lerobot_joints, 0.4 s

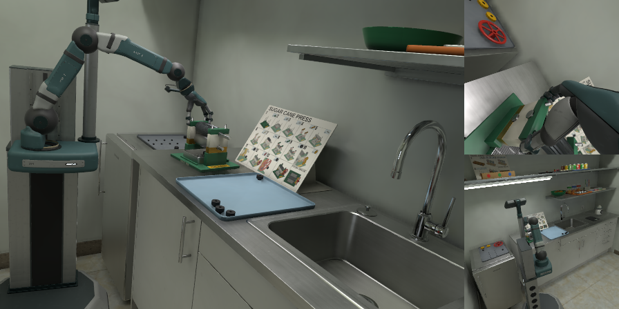R joints -90 19 90 32 -21, 59 613 1075, 22 7 -97, -29 96 0, 86, tips 15 -4 124, 21 97 125, 4 97 125. Torso joints 571. Base. Camera 1635 108 1371, -89 39 -25, 37 92 12
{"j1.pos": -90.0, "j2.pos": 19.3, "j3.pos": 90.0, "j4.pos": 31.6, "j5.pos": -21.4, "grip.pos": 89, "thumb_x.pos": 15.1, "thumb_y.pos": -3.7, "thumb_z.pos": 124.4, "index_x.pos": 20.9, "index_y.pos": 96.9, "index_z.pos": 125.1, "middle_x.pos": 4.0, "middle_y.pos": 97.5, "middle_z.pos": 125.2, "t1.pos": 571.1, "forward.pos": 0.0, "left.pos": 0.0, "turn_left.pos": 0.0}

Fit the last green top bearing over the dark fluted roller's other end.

{"j1.pos": -89.9, "j2.pos": 19.3, "j3.pos": 90.1, "j4.pos": 31.6, "j5.pos": -21.5, "grip.pos": 94, "thumb_x.pos": 15.1, "thumb_y.pos": -7.2, "thumb_z.pos": 124.2, "index_x.pos": 20.7, "index_y.pos": 100.6, "index_z.pos": 125.0, "middle_x.pos": 4.0, "middle_y.pos": 100.9, "middle_z.pos": 125.2, "t1.pos": 571.1, "forward.pos": 0.0, "left.pos": 0.0, "turn_left.pos": 0.0}
